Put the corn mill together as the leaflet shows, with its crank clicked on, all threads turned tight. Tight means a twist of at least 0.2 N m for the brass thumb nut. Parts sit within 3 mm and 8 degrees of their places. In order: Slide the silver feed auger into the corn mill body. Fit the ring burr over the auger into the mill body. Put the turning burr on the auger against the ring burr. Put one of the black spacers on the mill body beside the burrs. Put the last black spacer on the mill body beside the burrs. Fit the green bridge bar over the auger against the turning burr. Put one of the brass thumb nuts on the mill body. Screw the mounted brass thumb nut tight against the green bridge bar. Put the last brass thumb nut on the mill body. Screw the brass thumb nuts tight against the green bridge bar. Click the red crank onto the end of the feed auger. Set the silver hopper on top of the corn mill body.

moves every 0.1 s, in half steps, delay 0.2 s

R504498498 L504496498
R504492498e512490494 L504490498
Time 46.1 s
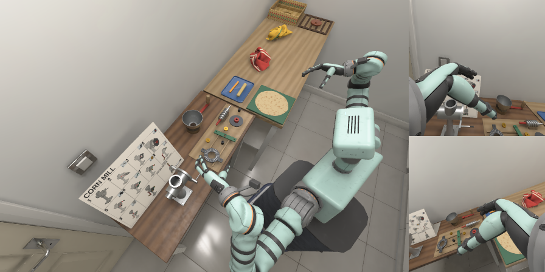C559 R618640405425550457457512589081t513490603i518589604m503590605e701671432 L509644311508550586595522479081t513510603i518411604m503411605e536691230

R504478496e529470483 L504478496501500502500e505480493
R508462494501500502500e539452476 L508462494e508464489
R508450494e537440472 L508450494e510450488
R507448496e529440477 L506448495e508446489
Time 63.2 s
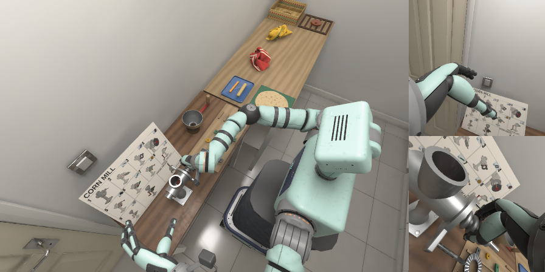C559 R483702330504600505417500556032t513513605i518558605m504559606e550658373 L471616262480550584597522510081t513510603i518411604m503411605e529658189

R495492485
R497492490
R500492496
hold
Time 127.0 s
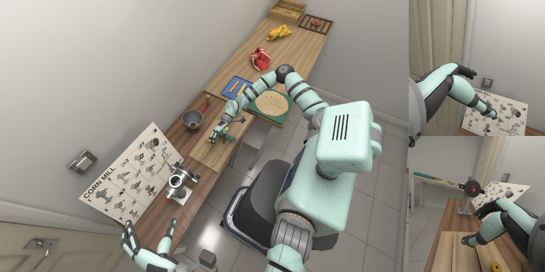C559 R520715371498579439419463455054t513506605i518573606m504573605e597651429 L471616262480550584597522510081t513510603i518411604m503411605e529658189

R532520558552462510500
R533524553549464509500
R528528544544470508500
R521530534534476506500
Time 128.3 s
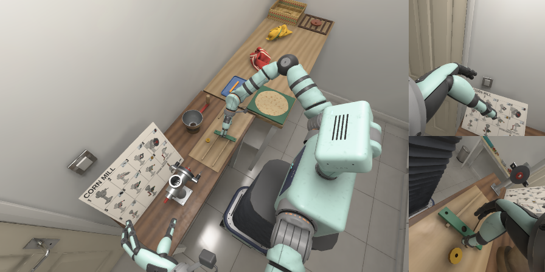C559 R532728394500600500454500411054t513506605i518573606m504573605e594637425 L471616262480550584597522510081t513510603i518411604m503411605e529658189

R502540499t500511500i500489500m500488500
R502532499501500502500t500511500i500489500m500488500
R504520498t500510500i500489500m500489500
R503508501t500509500i500494500m500494500
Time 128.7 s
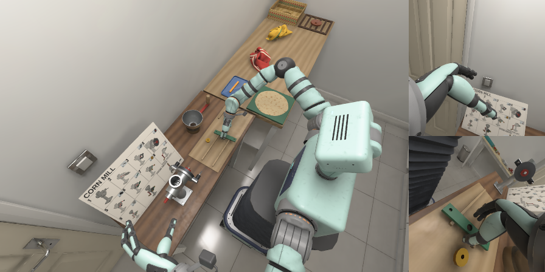C559 R532735393501600500454500411042t513511605i518566606m504566606e592642425 L471616262480550584597522510081t513510603i518411604m503411605e529658189

R503500501t500504500i500495500m500496500
Ri500498500m500499500
Rt501508497i500493498m500496498
Rt502517494i499488496m500493497
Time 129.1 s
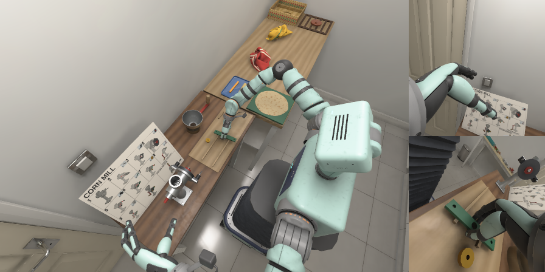C559 R532738393500600500454500411023t513521605i518556606m504556606e592644425 L471616262480550584597522510081t513510603i518411604m503411605e529658189

Rt502520493i499487495m500493497
Ri499487496m500493498
Rt502521493i500486495m500493497
hold
R503490501t501519494i500487496m500494498
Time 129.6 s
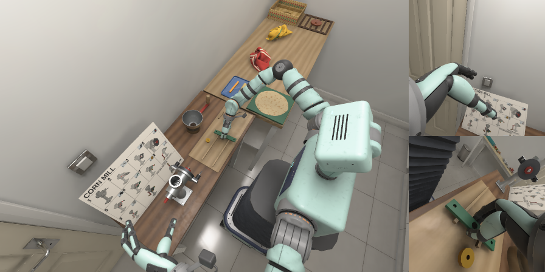C559 R532739393500600500454500411019t513523604i517554605m503555605e592644425 L471616262480550584597522510081t513510603i518411604m503411605e529658189

R502480499t501516495i499490496m500495498
R500468496496500502500t501513496i499492497
R495460489491500504500t501511497i499493498m500496499
R485452478481502511500t501510498i500494499m500497499
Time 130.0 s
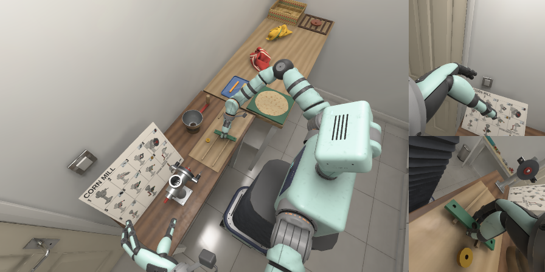C559 R532737393500600500454500411019t513523604i518554605m503554605e592643425 L471616262480550584597522510081t513510603i518411604m503411605e529658189

R475452468472502516500
R466458454462502523500t500510498
R458462445453502527500t500508498i499494498
R455462440450502529500t500506498i499496498m501498499
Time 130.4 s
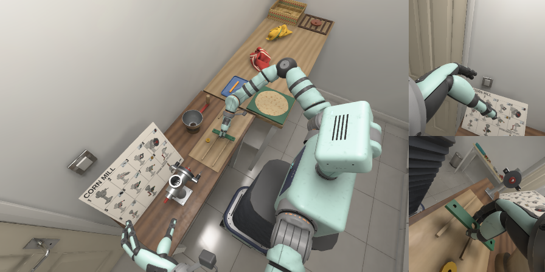C559 R528728388493599487454485412020t513522604i518554605m503555605e596644427 L471616262480550584597522510081t513510603i518411604m503411605e529658189

R453464436448502530500t500505499i500497499
R452466434446504531500t500506498
R451468435447504533500t501511497i500494499m500497499
R451468435447504533500t502518495i499490497m500495498
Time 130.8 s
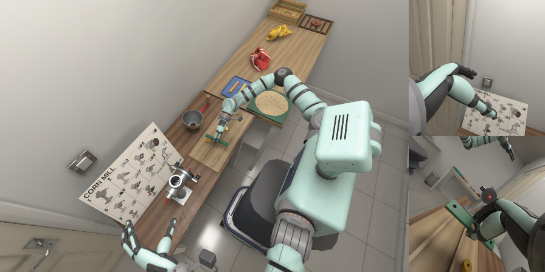C559 R517720374474585454460447425020t512521604i517554605m504555605e598661429 L471616262480550584597522510081t513510603i518411604m503411605e529658189

R452468434446504531500t502521494i499488496m500494498
R452468432448504530500t502520494
R451470431448504530500m500493498
R453472432450504529500t501516495i500489497m500494498
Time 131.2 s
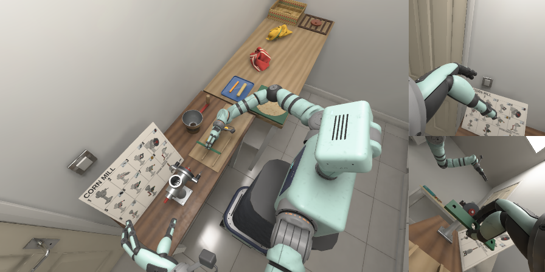C559 R505712359457553427475415454019t512522604i517554605m504554605e593684423 L471616262480550584597522510081t513510603i518411604m503411605e529658189

R454474433455504526500t501514496i500491497m500495498
R461478439466502521500t501511497i500493498m500496499
R471484450476502514500t501509498i500495499m500497499
R481490465486502507500t501508498i500497499m500498499
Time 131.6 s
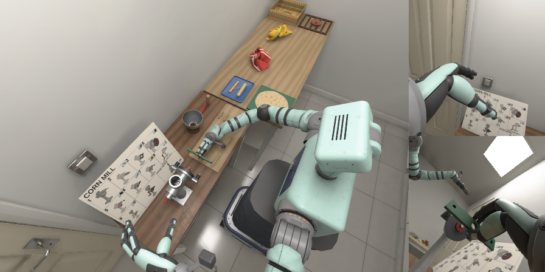C559 R494705345448513416493401488019t512522604i518553605m504554605e583702405 L471616262480550584597522510081t513510603i518411604m503411605e529658189

R490494480t501507499m500498500
R497496490t500506499i499497499m500499500
Rt500508498
Rt501509498m500498499
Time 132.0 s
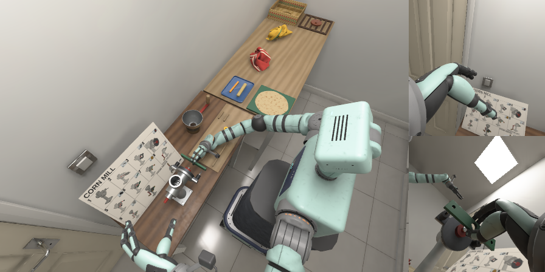C559 R488703336447500415500400500020t513521604i518554605m504554605e576705393 L471616262480550584597522510081t513510603i518411604m503411605e529658189

hold
Rt501510498i500495499
R502494499501502502500t501511498m500497499
Rt501512497i500494498
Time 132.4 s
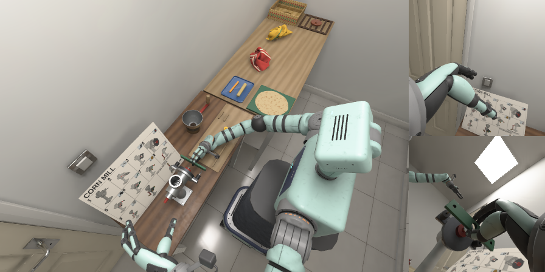C559 R488703336447500415500400500020t513521604i517554605m504554605e576705393 L471616262480550584597522510081t513510603i518411604m503411605e529658189

R503494496503502501500t500510497
R502494495t500508498i500496499m500498499
R500494496
R500494496500502500500t501512498i500495499
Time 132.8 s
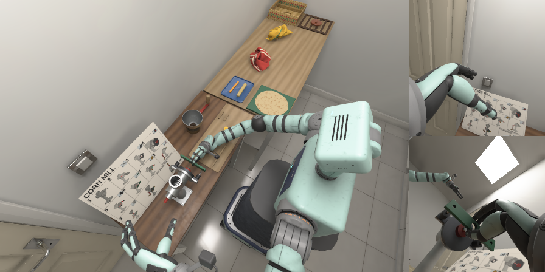C559 R488702335446501416501400499020t513521604i517553605m504554605e576705393 L471616262480550584597522510081t513510603i518411604m503411605e529658189

R500496496t501514497i500493498m500497499
R500496496
R499496494t501511497i500494498
R499496494t500508498i500496499m500498499
